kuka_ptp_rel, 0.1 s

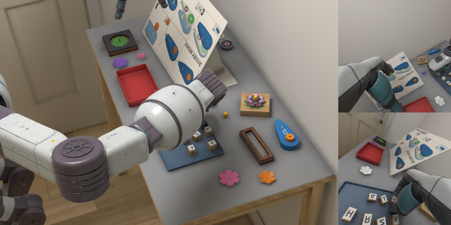R joints -28 116 58 98 127 -52 -49, 739 -326 884, 0 0 -100, 39 92 0, 6, tips 22 39 154, 24 77 155, 9 54 93. L joints 153 22 -82 107 83 -97 84, 655 -93 1175, 0 0 -100, -100 0 0, 119, tips 21 14 152, 30 -130 154, 6 -130 154. Torso joints 286. Camera 249 -1469 2117, 23 68 -70, 92 -38 -6

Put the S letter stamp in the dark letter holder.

R: GRIP(0.0)
R: SET_thumb({thumb_x 0.0, thumb_y 2.1, thumb_z -1.1})
R: SET_index({index_x 0.5, index_y -2.2, index_z -1.1})
